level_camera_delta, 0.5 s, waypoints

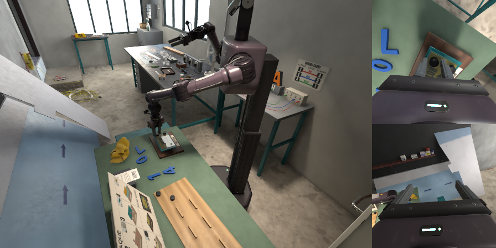R -96 290 1405, -93 29 -21, -22 2 98, 110. L -185 807 1047, 1 100 0, 66 0 75, 33. Base. Camera 878, 1 57 82, 100 -2 0

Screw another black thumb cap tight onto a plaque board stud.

R500500500 L500500500499376500500 B500500500
